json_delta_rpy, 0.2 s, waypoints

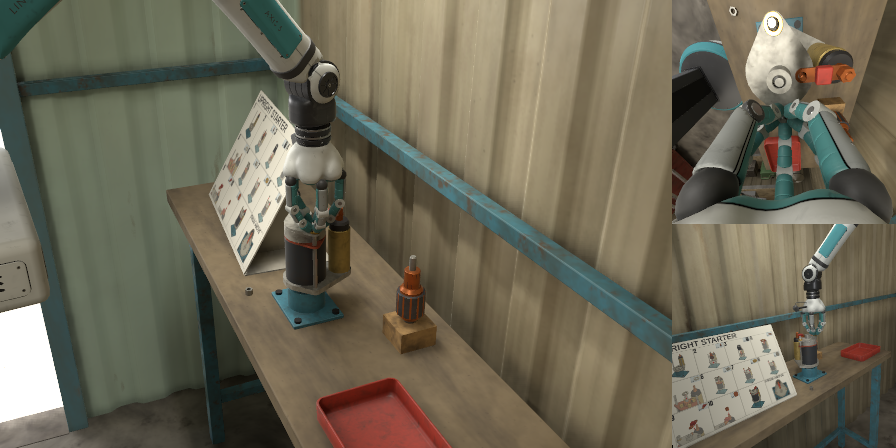R 619 158 204, 0 0 -100, 44 -90 0, 8, tips 0 -12 147, 11 -3 146, 7 9 146, -6 11 146, -13 -4 147. Camera 132 -825 757, 42 78 -45, 88 -47 0

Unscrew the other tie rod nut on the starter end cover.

{"arm": {"position": {"x": 0.2, "y": -0.8, "z": 0.9}, "rotation": {"roll": 0.0, "pitch": 0.1, "yaw": 26.0}, "grip": 0.00, "thumb": {"thumb_x": 0.0, "thumb_y": 14.9, "thumb_z": -8.1}, "index": {"index_x": -18.0, "index_y": 5.0, "index_z": -12.6}, "middle": {"middle_x": -13.2, "middle_y": -14.9, "middle_z": -12.1}, "ring": {"ring_x": 9.6, "ring_y": -16.3, "ring_z": -11.7}, "little": {"little_x": 21.0, "little_y": 7.2, "little_z": -14.5}}}
